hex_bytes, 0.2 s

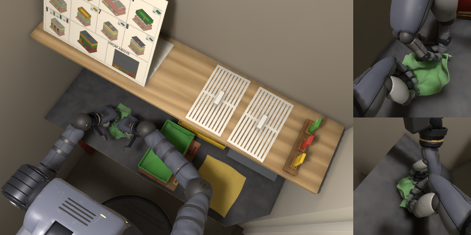R -182 1345 420, -1 100 0, -82 -1 57, 0, tips 17 43 122, 20 57 125, 3 46 125, -12 47 122, -28 49 109. L -257 1381 480, 0 100 1, -71 1 -71, 6, tips 15 -29 123, 21 -52 124, 4 -48 124, -13 -48 122, -27 -50 109. Base. Camera 2115, 2 94 35, 100 -3 0

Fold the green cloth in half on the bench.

800800800800800800FFF800800800800800800800800800800800800800800800800800800800800800FFF7FF7EE7FF8008187FC800813804800800800800800800800800800
